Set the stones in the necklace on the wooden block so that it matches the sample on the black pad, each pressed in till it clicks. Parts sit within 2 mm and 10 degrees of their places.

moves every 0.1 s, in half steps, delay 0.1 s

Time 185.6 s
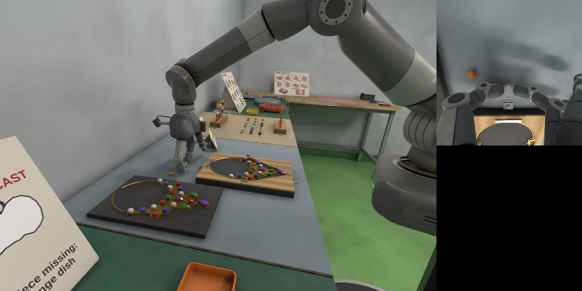C519 R475583428501600508518491598014t500479658i530624657m500516660r470621661e557472389

R500504500t500504500m500495500
Rt500505500m500495500
Rt500500499m500499499
Rt500501498i500498502m500497497r500503497
Rt500502497i500493506m500495496r500499501
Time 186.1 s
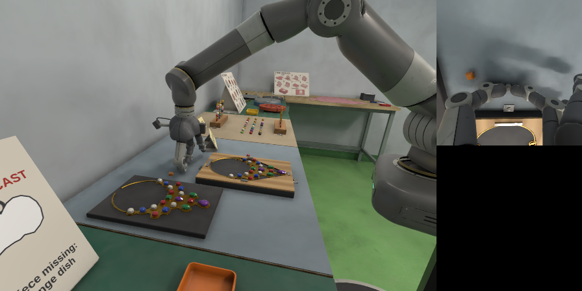C519 R475584428501600508518491598006t500482659i530624657m500512661r470621661e557472389

Rm500495498r500496504
R503498501i500492506r500494504
R501490502t500503499i500492506r500494504
R500478500i500492506r500493505
R502460499i500492505r500492505
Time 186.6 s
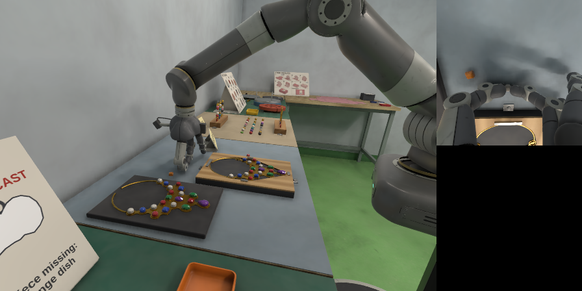C519 R476583429501600508518491598006t500482658i530615665m500511660r470614666e557472389

R507444501500502500500i500492505r500492505
R518434505500506500500i500493504
R532434507499512498500i500493504r500495503
R549434510499518498500
R561436513501524497500
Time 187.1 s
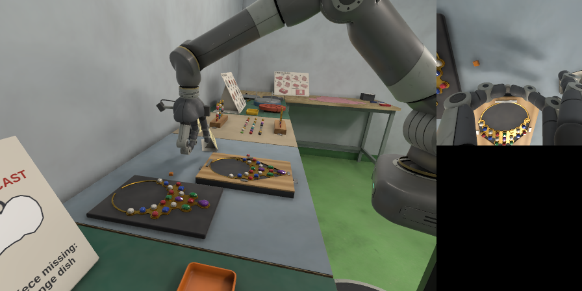C519 R481566430502600508525492596006t500482658i530603672m500511660r470604672e566462387

R571446515501526497500
R574458516499528498500
R572476517499528498500
R572492517499528498500
R574510516499528498500
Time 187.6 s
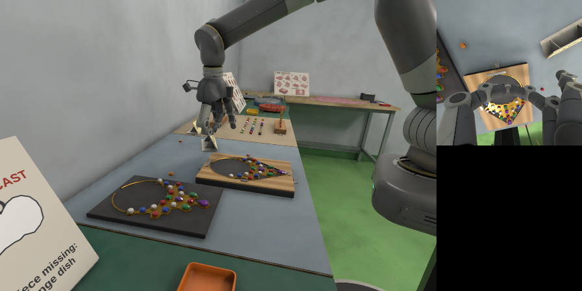C519 R498555434504600508546492588006t500482658i530601673m500511660r470602673e578452386

R573524514501526497500
R564540514502524499500
R553552510500520500500
R539558508499514498500
R523556507499510498500
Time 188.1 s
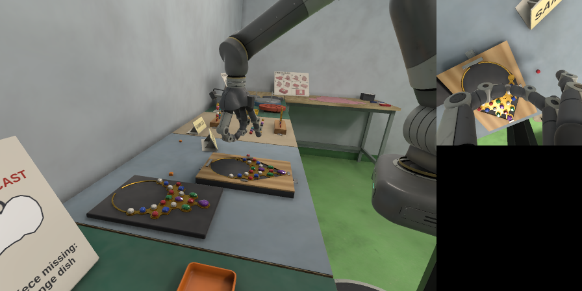C519 R517563438505600506566492575006t500482658i530601673m500511660r470602673e586448386

R510544502
R503528501
R502514499
hold
hold
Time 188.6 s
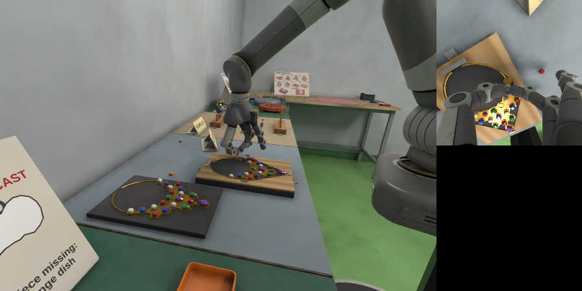C519 R520574439507600506569491572006t500482658i530601673m500511660r470602673e582450387

hold
R499508503503500501500
R499518503
R500520500
R500514500
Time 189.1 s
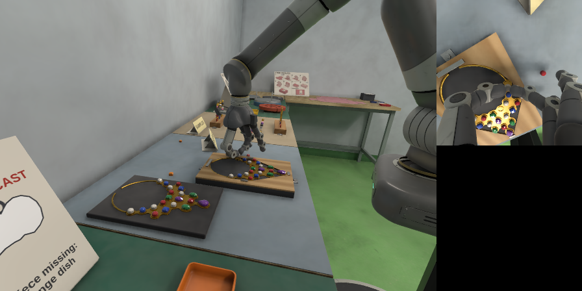C519 R520577439506600507569491572006t500482658i530601673m500511660r470602673e580451387

R500510500
R500508500
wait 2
Rm500496498r500499500
R500500500t500501500m500499500
R500498500t500499500m500501500r500501500
R501496502t500497500m500502500r500501500
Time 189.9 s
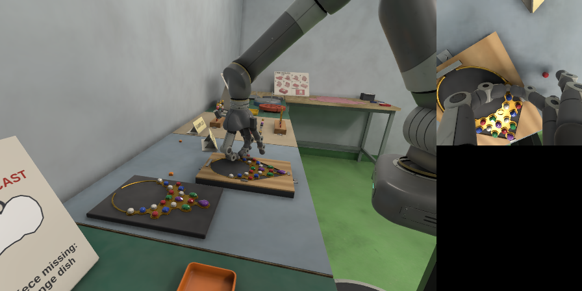C519 R520578439506600507569491572006t500482658i530601673m500511660r470601673e580451387

R504492503499500503500t500496500m500504500
R506488504497500504500t500498500i500509495m500506500r500508495
R511490510492500506500t500501500i500515490r500514491
R513494514491500509500t500501500i500516489r500515490
R510500513493500508500t500501500i500514490m500501500r500513490
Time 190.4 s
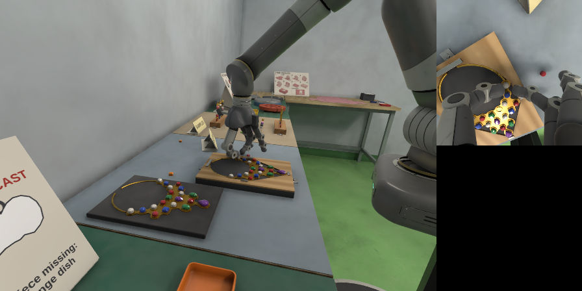C519 R521576440503600504569495572014t500479658i530608669m500516660r470609669e582450389

R504506505i500509493r500509492
R500514500i500507495r500506494
R500518500r500504496
R503516501
hold
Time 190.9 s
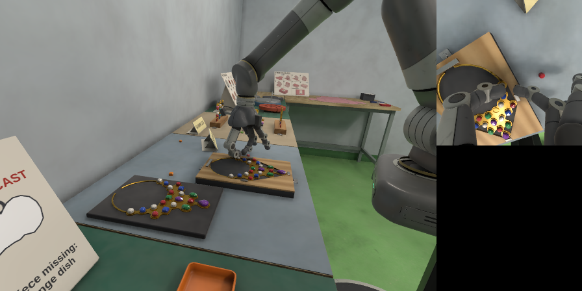C519 R522578441499600501569500572012t500482656i530624658m500517660r470623658e583449391

Rt500498503
Rt500498504
R504510503t500492504m500505500
R504502503t500489505m500507500
R504492503t500487505
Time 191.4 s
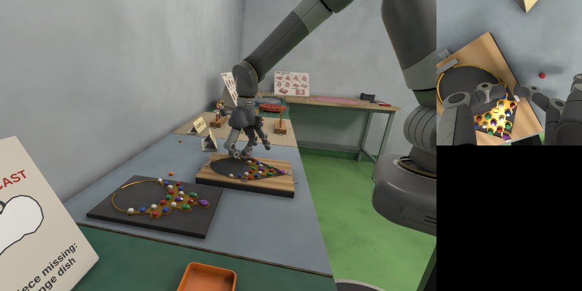C519 R522578442499600500569500572016t500480656i530624657m500520660r470624657e583449391

R501480502502502499500t500488504
R503472505502506499500
R512478521503518496500t500501499
R522492536504530494500t500504498
R524500546504536494500t500505498
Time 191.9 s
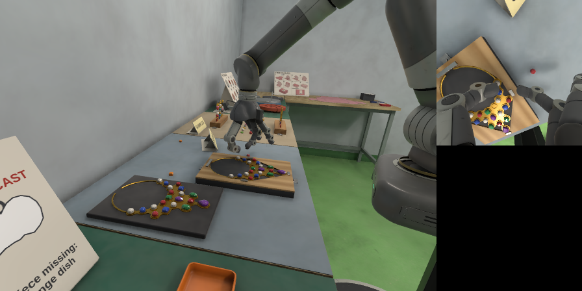C519 R524573445501600502576498565031t500469659i530624657m500524660r470624657e586448390

R526502550504538494500
R527512547504538494500
R524522542504534494500
R515524528502522495500
R506520513501510497500
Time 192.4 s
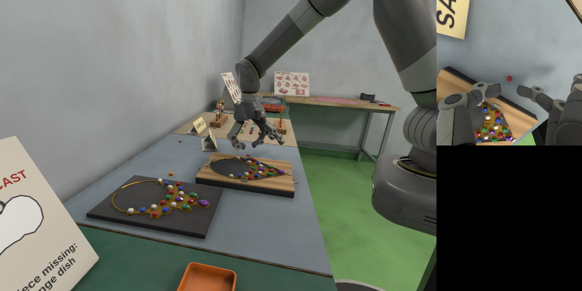C519 R531577458508600503593491534028t500473658i530624657m500524660r470624657e579453393

R502512504
hold
hold
hold
R501510497498512501500t500504500m500495500
R501520497498522501500
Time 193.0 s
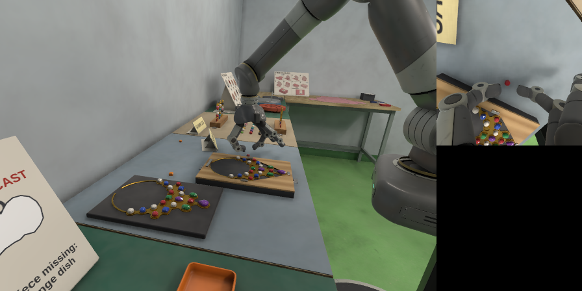C519 R531578458508600503594491532027t500473658i530624657m500524660r470624657e577454393

R502524499500516500500m500495500
R502520499t500504500m500495500
R500514500m500495500
R500508500t500504500m500495500
R500504500t500504500m500495500
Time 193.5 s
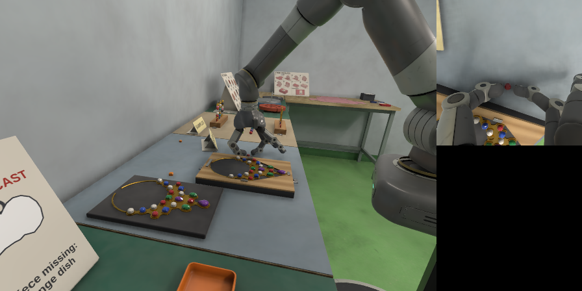C519 R532583458509600502597491523016t500478658i530624657m500517660r470624657e574456394

Rt500504500m500495500
Rt500504500m500495500
Rt500505500m500495500
Rt500501498m500498498r500500501
Rt500502497i500496503m500495496r500497503
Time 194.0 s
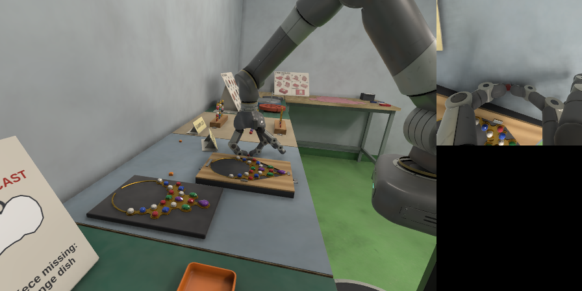C519 R531584458509600502597491523006t500483659i530624657m500512661r470624657e574456394

R500500500i500493506r500493506
R500488496t500503498i500493506m500494497r500493506
R498476487i500492506r500492506
R497464461500498500500i500492506r500492506
R497458437500494500500i500492506m500495498r500492506
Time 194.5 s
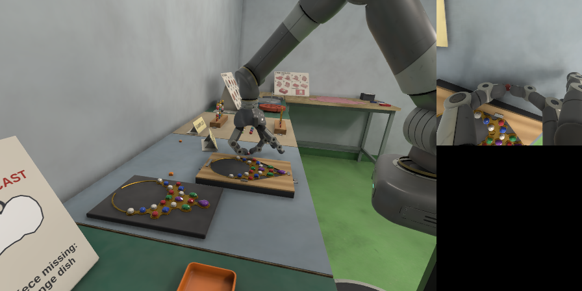C519 R531579454508600502597491523006t500482658i530614666m500511660r470614665e578453391

R497462418500492500500i500492505r500492505
R495472410500492500500i500495503r500492505
R494486408499492498500
R496496411499492498500i500496502r500494503
R497502433499494498500
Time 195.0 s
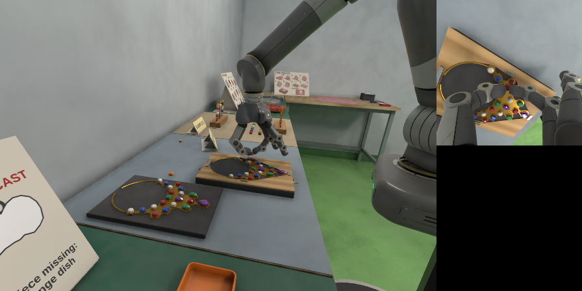C519 R530573430508600503595491531006t500482658i530606671m500511660r470604672e590446381

R498502454497496499500i500496502r500496502
R499504478i500496502
R499504494
hold
hold
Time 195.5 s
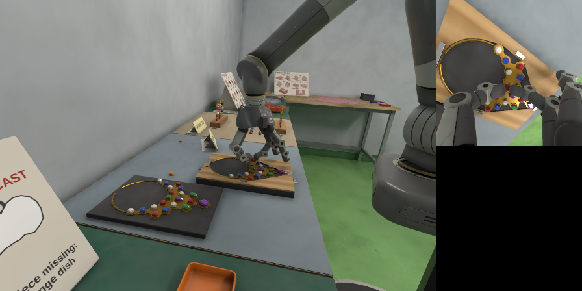C519 R530573424508600503594491533006t500482658i530601674m500511660r470600674e591445379

hold
R501512502
R501522502
R501522502502500499500
R501514502
R500510500
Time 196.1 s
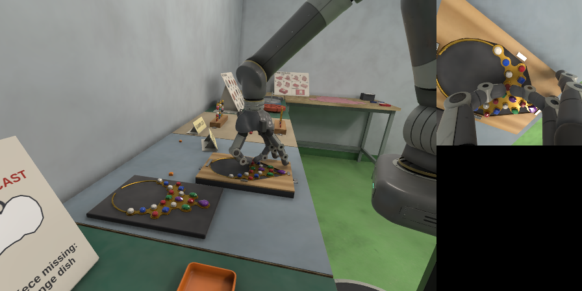C519 R530577424509600503594491533006t500482658i530600674m500511660r470600674e588446379

R500508500
hold
hold
R500502500499500503500t500503499m500496498
R500500500t500501500m500499500
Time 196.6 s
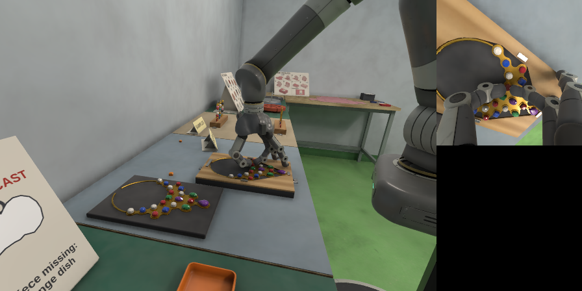C519 R530578424509600503594490533006t500482658i530601673m500511660r470601673e587447379

Rt500499500i500499500m500501500
R501498502t500497500i500499500m500502500
R503494501500500504500t500496500i500500501m500504500
R508490503498500505500t500497500i500501500
R513488505496500511500t500500499
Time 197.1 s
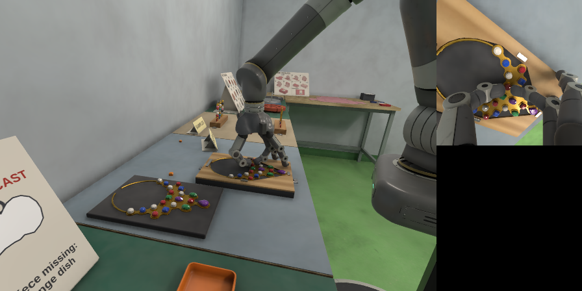C519 R530578424508600503594491533010t500480658i530601673m500513660r470601673e588446379

R518492505495500513500t500501500i500507495m500503500r500508495
R515500504498500510500i500515491r500515491
R506510504t500501500i500516489r500517489
R501516502t500501500i500514490r500513491
R503518501i500505495r500509493
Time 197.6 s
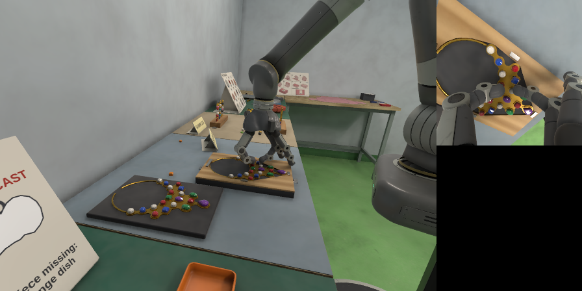C519 R533577425500600501594500533014t500480657i530616665m500517660r470613666e595443381

R504518500i500506495
R503516501499500498500i500505496
Rt500500503
Rt500500504
Rt500494504m500507502r500501499
